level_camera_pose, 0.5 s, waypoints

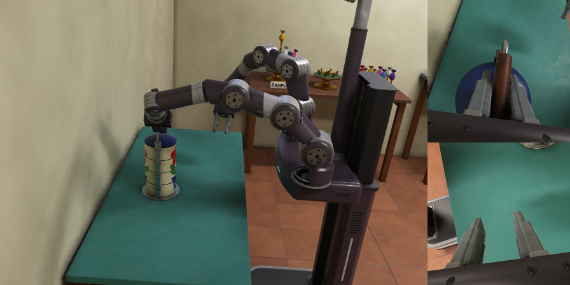R 69 724 1707, -17 73 -66, -98 -4 21, 42. L -168 609 1418, 2 70 71, 100 0 -3, 22. Base. Camera 877, 2 42 91, 100 -5 0
R517681677483573434402496521042 L458652605502570571600500497022 B500500500

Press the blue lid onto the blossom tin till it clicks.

L458656605502570571600499497000
